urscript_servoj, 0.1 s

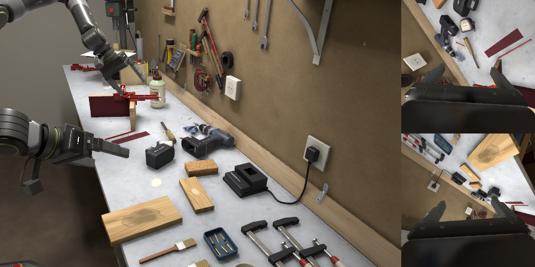R joints 34 -5 91 39 -83 103, 625 10 249, 40 73 -56, -87 11 -48, 110. L joints -31 102 128 38 -52 -20, 395 513 246, 49 30 -82, -85 -6 -53, 110. Torso joints 886. Camera 997 -476 608, -27 85 -45, 95 32 4
servoj([0.5853, -0.0922, 1.5853, 0.6738, -1.4470, 1.7945]) # right
rq_move(0) # right
servoj([-0.5438, 1.7837, 2.2416, 0.6616, -0.9096, -0.3512]) # left
rq_move(0) # left
set_torso([0.886])

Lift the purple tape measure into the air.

servoj([0.6131, -0.0779, 1.5770, 0.6771, -1.4380, 1.6625]) # right
rq_move(93) # right
servoj([-0.4314, 1.6183, 2.1843, 0.7211, -0.9775, -0.4982]) # left
rq_move(32) # left
